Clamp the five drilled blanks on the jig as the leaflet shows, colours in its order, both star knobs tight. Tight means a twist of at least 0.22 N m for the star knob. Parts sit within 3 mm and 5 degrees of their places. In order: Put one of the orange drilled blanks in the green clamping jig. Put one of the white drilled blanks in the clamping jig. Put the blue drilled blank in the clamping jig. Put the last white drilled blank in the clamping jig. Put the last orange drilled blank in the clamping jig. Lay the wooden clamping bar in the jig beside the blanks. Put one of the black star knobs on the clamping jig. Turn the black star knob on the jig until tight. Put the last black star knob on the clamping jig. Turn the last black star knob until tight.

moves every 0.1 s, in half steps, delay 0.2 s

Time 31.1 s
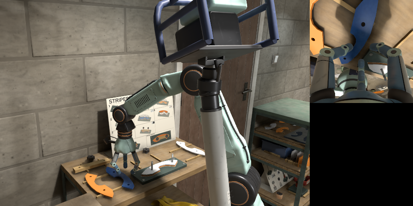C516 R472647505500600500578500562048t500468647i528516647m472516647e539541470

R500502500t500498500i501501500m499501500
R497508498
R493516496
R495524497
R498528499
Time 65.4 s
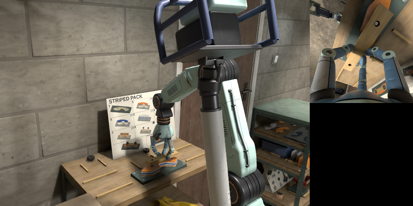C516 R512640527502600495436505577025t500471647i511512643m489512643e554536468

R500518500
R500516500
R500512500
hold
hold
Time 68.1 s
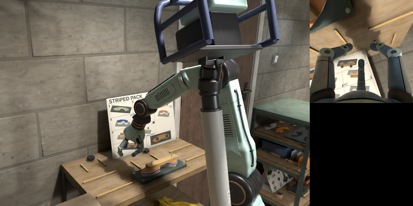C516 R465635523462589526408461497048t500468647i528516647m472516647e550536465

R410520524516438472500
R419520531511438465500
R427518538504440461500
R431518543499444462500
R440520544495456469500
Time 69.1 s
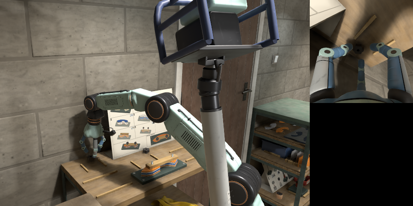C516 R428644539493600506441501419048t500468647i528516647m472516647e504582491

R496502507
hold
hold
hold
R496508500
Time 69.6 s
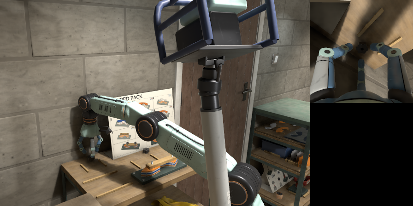C516 R426646541497600503440501420048t500468647i528516647m472516647e500593493

R494518499500498500500
R497526498
R498526499
R500522500
R500518500
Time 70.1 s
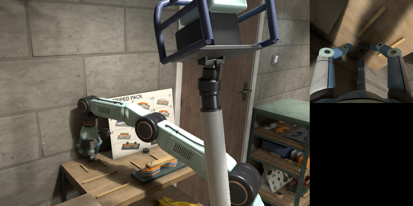C516 R425650541498600503441501419048t500468647i528516647m472516647e500594493

R500508500
hold
hold
Rt500505500i495497500m504498500
hold
Rt500505500i495497500m504498500
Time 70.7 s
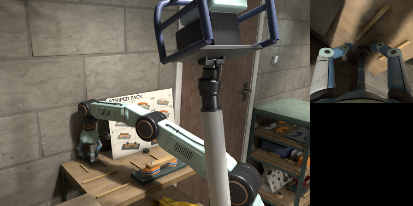C516 R425653541497600503441501419048t500468647i528516647m472516647e500593493

Rt500505500i495497500m504498500
Rt500505500i495497500m504498500
Rt500505500i495497500m504498500
Rt500501500i497498500m504497500
Rt500505498i493496497m506497498
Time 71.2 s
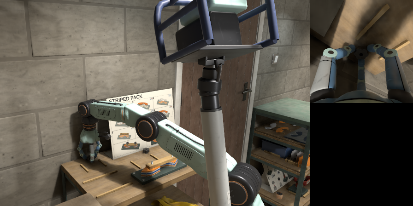C516 R425653541497600503441501419033t500476647i521512647m478513647e500593493

R500502500t500513494i483490491m516491492
Rt500520490i476486485m523487486
R500500500t500519491
R500492500t500515494i481489490m518490491
R500484500
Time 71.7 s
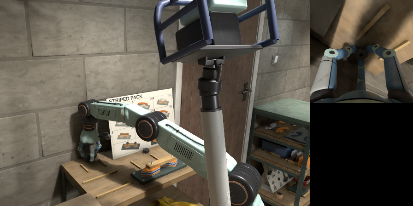C516 R425653541497600503441501419029t500478646i519511646m480511646e500593493

R505470496
R513458486
R526450476500498500500
R536448466500494500500
R551448453500482500500t500516493i480488489m519489490
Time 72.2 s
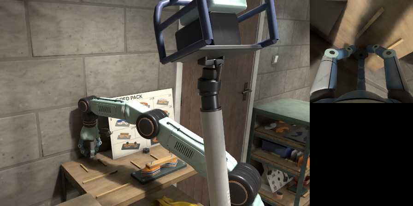C516 R427646539497600504441501419029t500477646i519511646m480511646e504584491

R562454446499468497500t500518492i478486487m522488488
R572464445499456497500t500520490i476485485m524487486
R577478448498448496500t500521490i475484484m525486485
R584490452498446496500
R591496456498444496500
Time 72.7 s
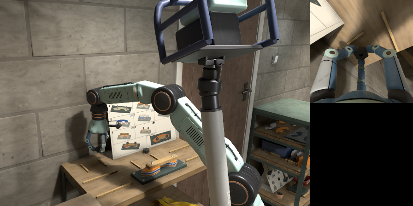C516 R443634526497600503465502406029t500478646i519511646m480511646e521556480

R598498462498444496500
R603500470498446496500
R610500474498446496500
R615500477498444496500
R615502481499446497500
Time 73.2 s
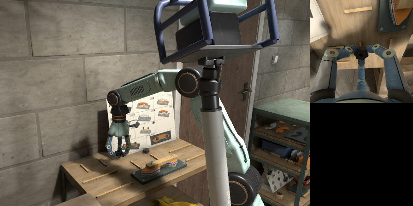C516 R469634516498600501518502402028t500478646i519511646m480511646e542540470

R610504486499450497500
R584504491498464496500
R551504495498478496500
R522502499499490497500
R507500500t500518491i478485486m523488487
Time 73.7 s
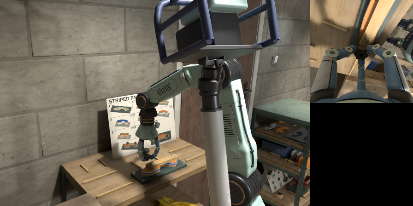C516 R497635511499600500557501418028t500478646i519511646m480511646e557534461

Rt500514494i482488490m518490491
hold
R499500502
R504502509
R509504517
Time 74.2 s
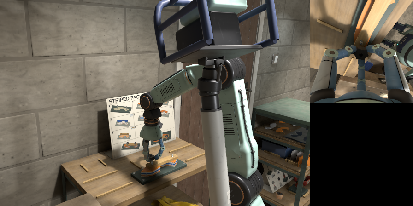C516 R498635511500600500559500419029t500478646i519511646m480512646e558534461

R505508515
R502508508
R502508504
R502510501
R500512500
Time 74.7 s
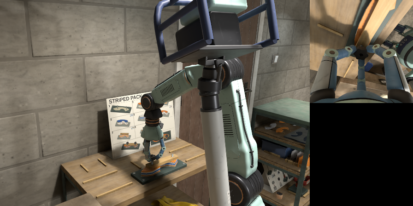C516 R500636514500600500559500419029t500478646i519511646m480511646e556534462

R498510499
hold
R500502500
Rt500517492i479487488m520488489
Rt500518492i478486487m522488488
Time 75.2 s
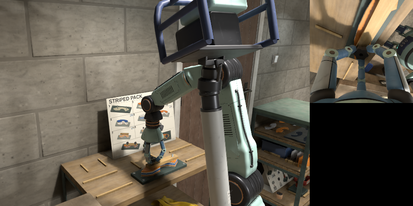C516 R500639514500600500559500419029t500478646i519511646m480512646e556534463

hold
R498504499
R498508499
R498508499t500518491i476485485m522486487
Rt500520490i473484483m524485485
hold
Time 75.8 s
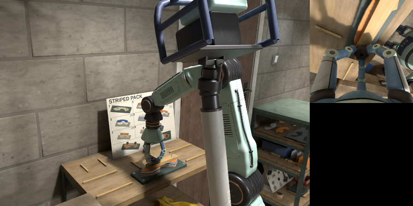C516 R500639514500600500559500419028t500478646i520511647m481512646e556534463

hold
R498506499500526500500
R498506499500556500500
R500506500500586500500
R500506500500608500500
R500506500501618498500
R499504502499620497500
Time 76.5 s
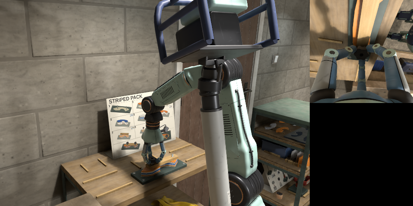C516 R500639514499600500515500401028t500478646i520510647m482512646e556534462

R499504502500620500500i473486483m523484485
R500504500500620500500
R500504500500620500500
R499504502500620500500
R502504501500618500500
